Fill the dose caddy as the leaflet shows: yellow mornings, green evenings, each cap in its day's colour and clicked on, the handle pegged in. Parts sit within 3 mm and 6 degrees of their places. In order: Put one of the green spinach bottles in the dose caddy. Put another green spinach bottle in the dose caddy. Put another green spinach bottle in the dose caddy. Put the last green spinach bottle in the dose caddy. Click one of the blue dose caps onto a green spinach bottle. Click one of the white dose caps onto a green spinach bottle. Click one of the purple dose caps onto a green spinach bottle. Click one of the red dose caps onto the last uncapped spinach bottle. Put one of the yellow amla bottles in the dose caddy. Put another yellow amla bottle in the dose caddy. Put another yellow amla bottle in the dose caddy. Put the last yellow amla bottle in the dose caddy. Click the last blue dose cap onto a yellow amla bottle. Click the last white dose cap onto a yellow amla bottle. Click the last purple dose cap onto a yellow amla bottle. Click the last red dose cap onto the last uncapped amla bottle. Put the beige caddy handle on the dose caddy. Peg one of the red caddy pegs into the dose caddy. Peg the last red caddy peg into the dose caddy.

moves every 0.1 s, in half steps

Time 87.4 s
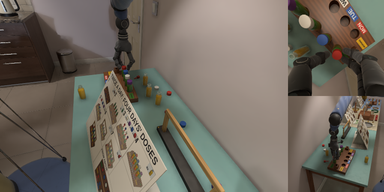C539 R470611467501600498413502550039t500469676i515530678m485529677e494481372

Rm500505501
R498494499t500495501i500505501m500505501
R501478498
R507460496i500503500
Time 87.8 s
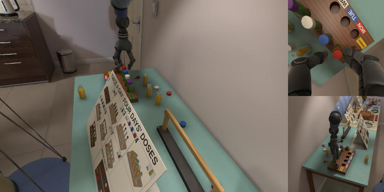C539 R471608466501600498413502550049t500463677i515535679m485535678e495480371

R526450486
R547450479m500501500
R570462470501500502500
R588478465
